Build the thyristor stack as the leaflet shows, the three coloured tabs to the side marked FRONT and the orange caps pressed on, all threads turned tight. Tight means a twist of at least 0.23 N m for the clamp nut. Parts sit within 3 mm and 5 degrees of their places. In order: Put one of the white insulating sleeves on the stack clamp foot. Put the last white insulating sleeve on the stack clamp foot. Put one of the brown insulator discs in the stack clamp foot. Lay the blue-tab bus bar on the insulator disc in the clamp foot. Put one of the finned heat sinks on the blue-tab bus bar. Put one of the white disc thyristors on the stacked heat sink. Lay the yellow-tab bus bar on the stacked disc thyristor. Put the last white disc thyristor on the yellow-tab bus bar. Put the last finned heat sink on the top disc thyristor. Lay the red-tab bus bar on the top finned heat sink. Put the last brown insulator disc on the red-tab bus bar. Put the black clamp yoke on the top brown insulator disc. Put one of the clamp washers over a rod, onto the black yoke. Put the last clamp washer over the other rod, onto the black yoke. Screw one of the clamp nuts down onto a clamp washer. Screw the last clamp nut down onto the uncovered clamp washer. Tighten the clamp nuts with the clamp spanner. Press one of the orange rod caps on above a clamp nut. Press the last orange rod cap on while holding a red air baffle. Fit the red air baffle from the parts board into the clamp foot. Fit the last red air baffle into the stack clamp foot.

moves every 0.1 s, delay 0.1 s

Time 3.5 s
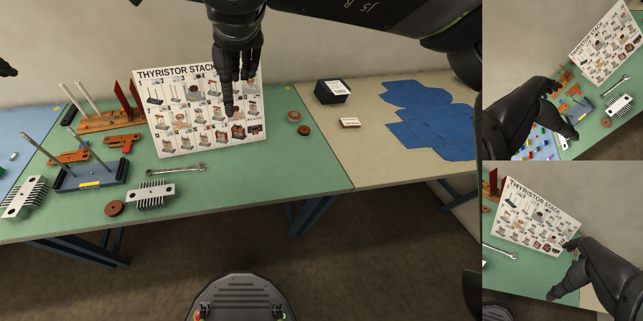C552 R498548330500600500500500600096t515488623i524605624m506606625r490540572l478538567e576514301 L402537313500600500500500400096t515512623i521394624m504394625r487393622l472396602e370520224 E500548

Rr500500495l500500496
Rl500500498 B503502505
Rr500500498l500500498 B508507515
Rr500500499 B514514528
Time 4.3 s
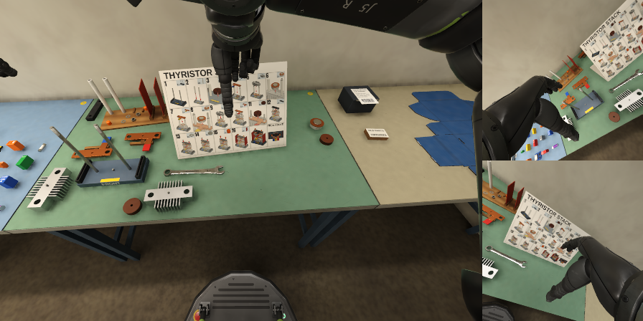C552 R497548330500600500500500600096t515488623i524605624m506606625r490540566l479539560e575514301 L401537313500600500500500400096t515512623i521394624m504394625r487393622l472396602e370521225 E500548

R500499501 B537538572
B539540577
B540542581
R500499499 B540542581
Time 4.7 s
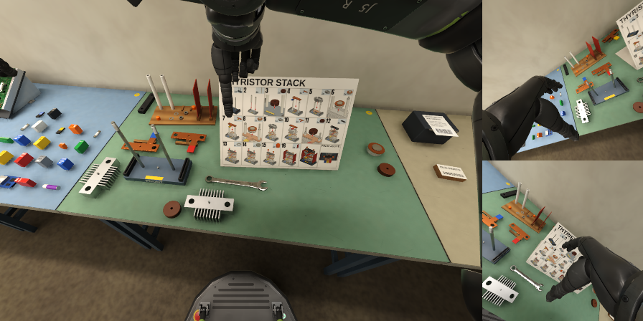C552 R497549330500600500500500600096t515488623i524605624m506606625r490540566l479539560e571514305 L401537313500600500500500400096t515512623i521394624m504394625r487393622l472396602e368521222 E500548

B540542582
B539540579
B536537573
B533534566
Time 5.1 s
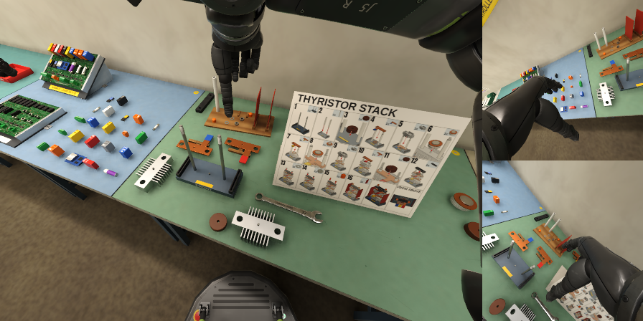C552 R498549330500600500500500600096t515488623i524605624m506606625r490540566l479539560e576514300 L401537313501600500500500400096t515512623i521394624m504394625r487393622l472396602e370521224 E500548

B530530558
B525524549
B520519538
B514513527
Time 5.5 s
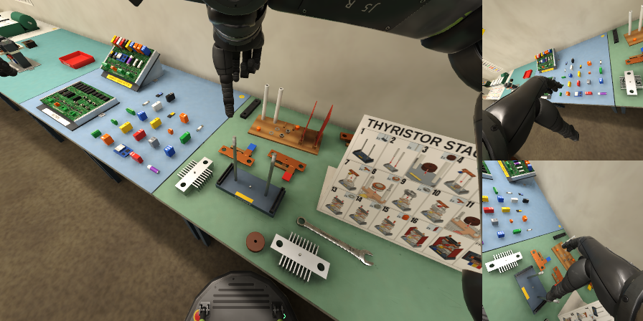C552 R498549329500600500500500600096t515488623i524605624m506606625r490540566l479539560e577514300 L402537313501600500500500400096t515512623i521394624m504394625r487393622l472396602e371520224 E500548

B508508515
hold
hold
hold
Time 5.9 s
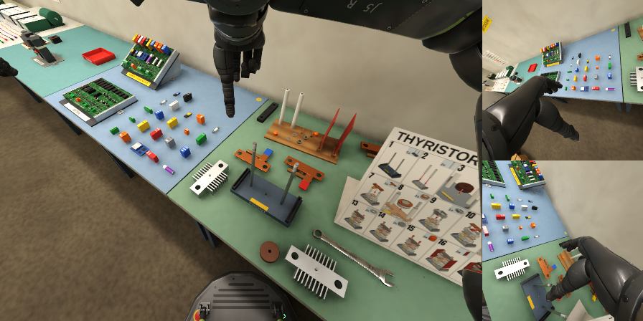C552 R498548329500600500500500600096t515488623i524605624m506606625r490540566l479539560e578514300 L402537313501600500500500400096t515512623i521394624m504394625r487393622l472396602e371520224 E500548

L501499500
hold
hold
hold
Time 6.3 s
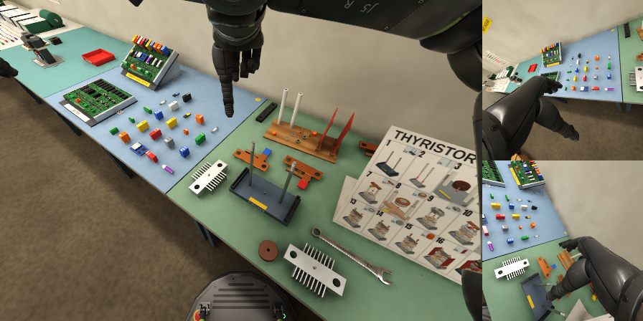C552 R498548330500600500500500600096t515488623i524605624m506606625r490540566l479539560e576514301 L402537313500600500500500400096t515512623i521394624m504394625r487393622l472396602e370520224 E500548

hold
hold
R506503507500501500500t500505501i500492501m500495500
R511507517t500510501i500486501m500489500
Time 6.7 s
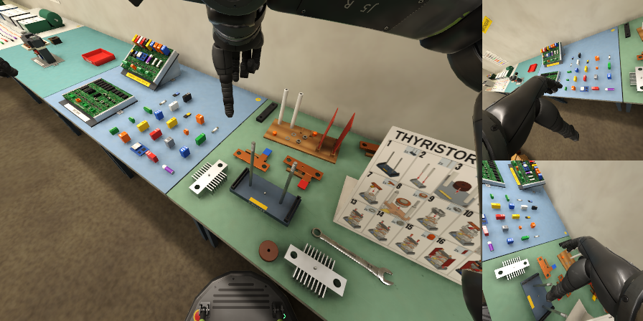C552 R498548330500600500500500600096t515488623i524605624m506606625r490540566l479539560e577514301 L402537313500600500500500400096t515512623i521394624m504394625r487393622l472396602e370520224 E500548

R519512530500503500500t500511501i500486501m500488500
R524514538500503500500t500512500i500489500m500488500
R529517544500504500500t500512500i500489500m500488500
R529518546500504500500t500513500i500489500m500488500
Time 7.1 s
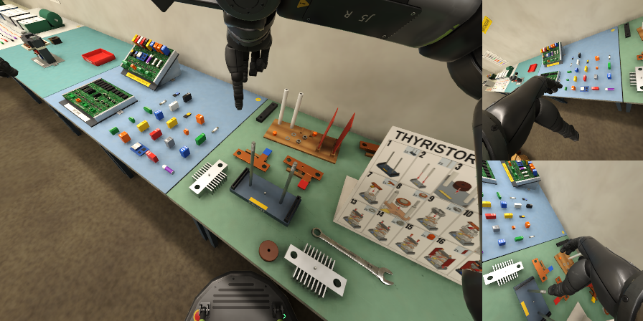C552 R503552339500600500503500600077t515500624i524590626m506594625r490540566l479539560e580518301 L402537313500600500500500400096t515512623i521394624m504394625r487393622l472396602e371520224 E500548

R530519547500504501500t500514500i500489500m500488500
R529519546501504500500t500512500i500488500m500488500
R530519547501504500500t500510500i500495500m500488500
R529518546501504500500t500508500i500494500m500495500
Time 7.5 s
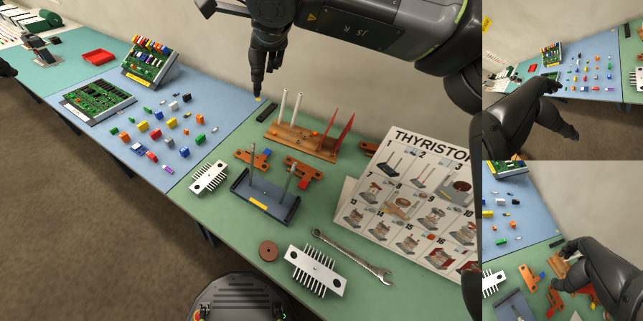C552 R515561359500600499509501600044t515517624i524574626m506577625r490540566l479539560e585526302 L402537313500600500500500400096t515512623i521394624m504394625r487393622l472396602e370520224 E500548

R530518546501505500500t500502500m500495500
R530518546501505500500t500503500
R529518546501504500500i500497499m500497499l500500499
R528518546500504500500t500510498i499495498m500494498r500500498l500501498
